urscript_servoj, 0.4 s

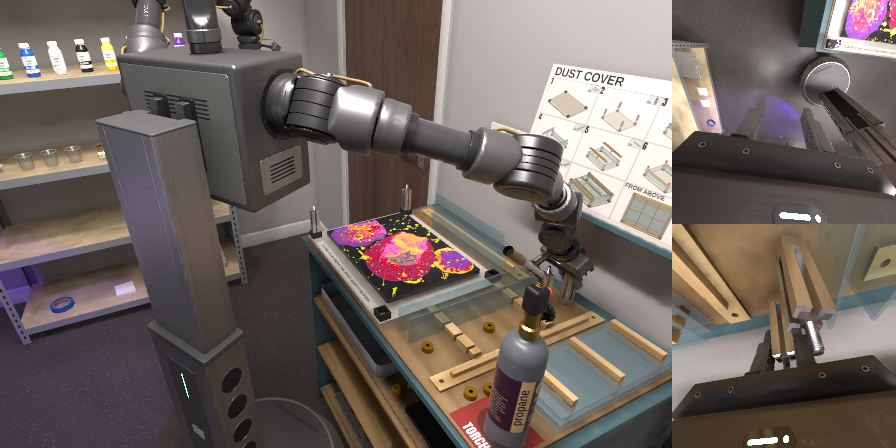R joints 61 64 -100 61 -26 -10 120, 542 -686 910, 43 -25 -87, 50 87 0, 24. L joints 142 38 -130 119 -67 32 -54, 451 301 1304, 0 0 -100, -60 -80 0, 50. Torso joints 917. Base. Camera -528 -733 1588, 70 53 -48, 58 -81 -3
servoj([1.0567, 1.1111, -1.7497, 1.0688, -0.4491, -0.1736, 2.0871]) # right
rq_move(200) # right
servoj([2.4770, 0.6575, -2.2718, 2.0735, -1.1756, 0.5605, -0.9338]) # left
rq_move(139) # left
set_torso([0.917])
set_base([0.000, 0.000, 0.0000])

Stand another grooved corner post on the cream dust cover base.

servoj([1.1141, 1.1628, -1.8086, 1.1377, -0.4380, -0.1559, 2.0585]) # right
rq_move(221) # right
servoj([2.4803, 0.6591, -2.2710, 2.0766, -1.1765, 0.5617, -0.9324]) # left
set_base([0.000, 0.000, -0.0002])
